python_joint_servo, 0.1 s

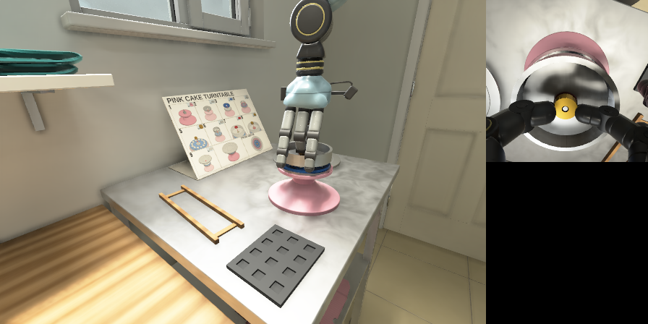R joints 20 38 25 117 -32 31 -85, 635 2 137, 0 -1 -100, -40 92 -1, 21, tips 0 -25 158, 30 96 175, 0 19 160, -30 103 173. Torso joints 634. Base. Camera 311 463 315, 73 -58 -35, -63 -77 -4
arm.servo_j([0.354, 0.670, 0.444, 2.048, -0.563, 0.539, -1.487])
arm.gripper.move(0.021)
arm.move_thumb(0.000, -0.025, 0.158)
arm.move_index(0.030, 0.096, 0.175)
arm.move_middle(0.000, 0.019, 0.160)
arm.move_ring(-0.030, 0.103, 0.173)
torso.move(0.634)
base.move(0.000, 0.000, 0.000)

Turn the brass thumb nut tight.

arm.servo_j([0.274, 0.651, 0.344, 2.047, -0.431, 0.510, -1.163])
arm.gripper.move(0.006)
arm.move_thumb(0.000, -0.012, 0.152)
arm.move_index(0.030, 0.094, 0.176)
arm.move_middle(0.000, 0.000, 0.150)
arm.move_ring(-0.030, 0.100, 0.174)
